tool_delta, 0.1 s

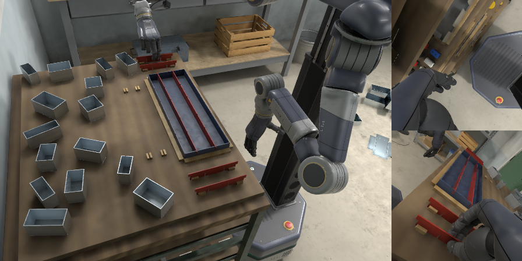R -120 651 1074, 6 98 -16, 36 -17 -92, 0, tips 15 38 125, 23 53 125, 6 53 125, -10 40 66, -21 39 60. L 298 756 737, 64 76 0, 76 -64 13, 96, tips 15 12 123, 21 -106 124, 4 -106 125, -13 -107 122, -28 -104 102. Base. Camera 1576, 5 70 71, 100 -6 0

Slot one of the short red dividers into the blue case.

R501511477t501515495i499496498m500493497r500500497l500500497 L500500500500500500500 B500500500
